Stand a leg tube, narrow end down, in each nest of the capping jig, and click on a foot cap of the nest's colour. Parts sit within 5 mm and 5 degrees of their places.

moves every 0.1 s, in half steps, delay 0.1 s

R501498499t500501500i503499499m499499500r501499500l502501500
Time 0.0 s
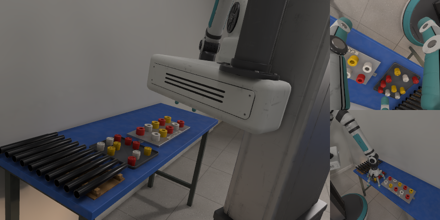C515 R544555510500600500422500437158t500410647i585472647m553573647r447573647l415472647e546407454

Rt500504500i512496493m496495501l506502501
Rt500527507m489484505r501498499l519506505
Rt500531507m489484505r501498500l519506505
Rt500531505m489484504r502497500l519506504
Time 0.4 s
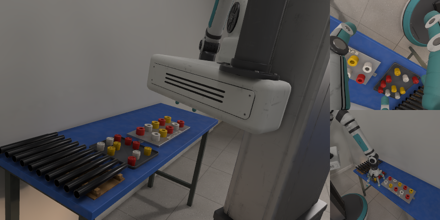C515 R544555510500600500422500437138t500431652i596469641m544561650r449570646l429477650e546407454

Rt500530501m488484502l519506502
Rt500523499m488484501l519506501
Rt500517498m488484500l519506500
Rt500510497m488484498l519506498
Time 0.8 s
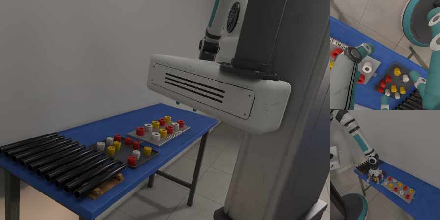C515 R544555510500600500422500437100t500462653i597468640m531543652r450568647l451484653e546407454

Rt500507496m489484497l518506497
Rt500508495m489485496l517506496
Rt500506496m492488496l513504496
hold
